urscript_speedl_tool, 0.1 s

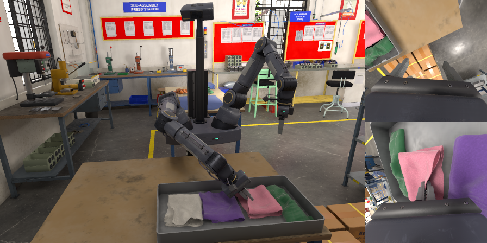R 265 627 836, 64 76 1, -76 64 -10, 3. L 482 417 1112, 0 100 5, 42 -5 90, 90. Base. Camera 665, -1 32 95, 100 3 0

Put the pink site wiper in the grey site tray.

speedl(in_tool([0.000, 0.000, 0.000, 0.00, 0.00, 0.00]), a=5) # right
rq_move(214) # right
speedl(in_tool([0.000, 0.000, 0.000, 0.00, 0.00, 0.00]), a=5) # left
rq_move(46) # left
set_base([0.000, 0.000, 0.00])
